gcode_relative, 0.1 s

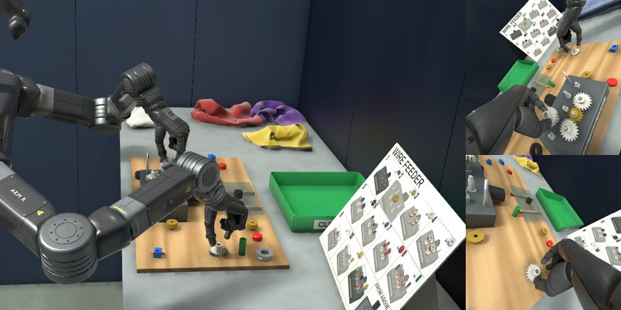R 588 -219 54, 0 0 -100, 80 60 0, 17, tips 15 24 124, 15 70 125, 7 43 74, -10 40 66, -22 39 59. L 499 72 119, 1 0 -100, -86 52 -1, 5, tips 15 -32 124, 16 -60 126, 6 -44 64, -10 -43 57, -22 -42 52. Base. Camera 340 -1445 762, 19 91 -38, 98 -18 8

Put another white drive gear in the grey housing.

T1 G91 G1 X-0.1 Y0.5 Z-2.1 A0.0 B0.0 C0.0 S16.9
T2 G91 G1 X-0.1 Y0.2 Z-2.6 A0.0 B0.0 C0.0 S0.0
